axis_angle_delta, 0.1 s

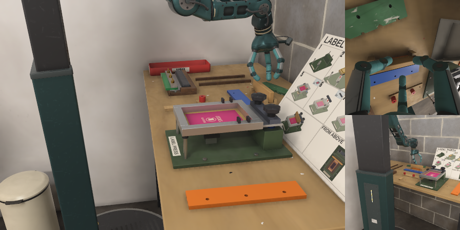R 594 -100 92, -9 -37 -93, -67 -66 33, 54, tips 0 -35 153, 31 18 153, -31 18 153. Base. Camera -85 -1005 412, 30 87 -39, 94 -34 -4

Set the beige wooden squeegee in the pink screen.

position: -0.2 0.1 -0.7; gripper: 4.7; thumb: 0.0 0.4 -0.1; index: -0.3 -0.2 -0.1; middle: 0.4 -0.2 -0.1
base: 0.0 0.0 0.0
